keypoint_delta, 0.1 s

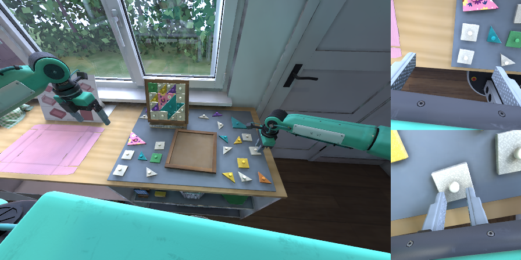R 343 593 392, 1 100 -1, 12 1 99, 28. L -414 371 377, 0 100 0, 99 0 -15, 110. Base. Head 9 49. Camera 1400, 0 75 66, 100 0 0

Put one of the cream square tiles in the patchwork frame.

R498502500 L500500500 B500500500
